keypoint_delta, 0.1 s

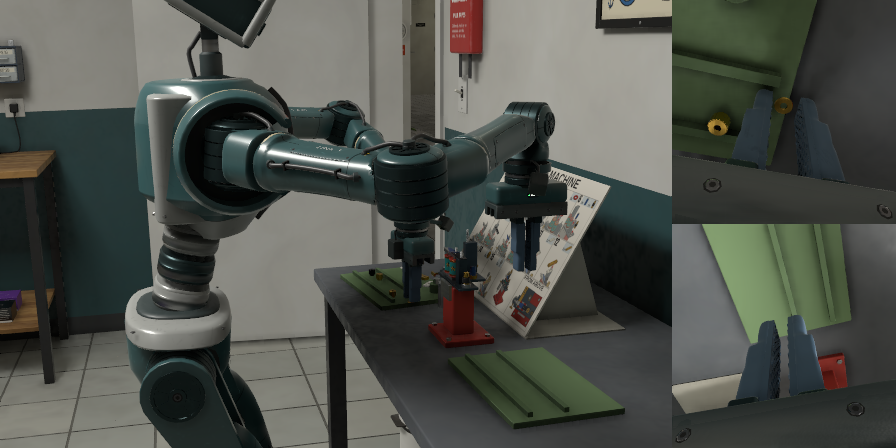R 275 339 1227, 0 100 -2, -98 -1 -20, 8. L 138 502 1605, -1 100 0, 32 0 -95, 19. Base. Camera 1379, -1 22 98, 100 3 0

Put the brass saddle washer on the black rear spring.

R500500500504500501496500499 L493502495513500508492500497
